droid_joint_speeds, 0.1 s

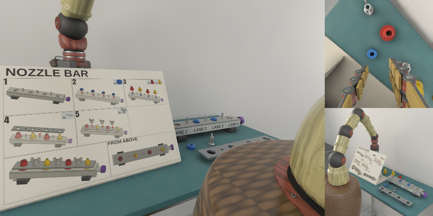R joints -27 36 14 86 -1 43 154, 616 293 106, 1 -1 -100, 80 -60 1, 42. Torso joints 278. Base. Camera 0 247 289, 89 -37 -25, -37 -93 6

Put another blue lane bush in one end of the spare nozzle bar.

[-0.10, 0.17, 0.02, -0.13, 0.01, -0.03, 0.32, 0.68, 0.000, 0.000, 0.000, 0.00]
